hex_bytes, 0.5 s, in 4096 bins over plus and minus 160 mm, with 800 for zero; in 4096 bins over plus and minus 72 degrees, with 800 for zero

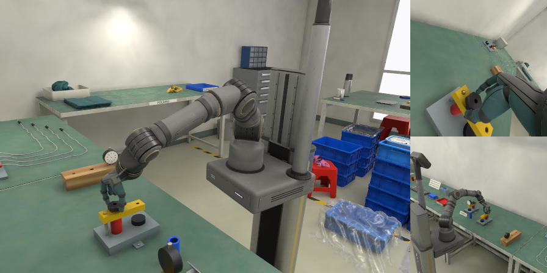R -225 414 652, 0 100 0, -81 0 58, 26, tips 12 12 104, 13 65 105, 6 37 53. Base. Camera 1324, 1 32 95, 100 -3 0

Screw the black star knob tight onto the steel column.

7FE7F281480C80222A9F28008008007F280A8008007F7865800800800
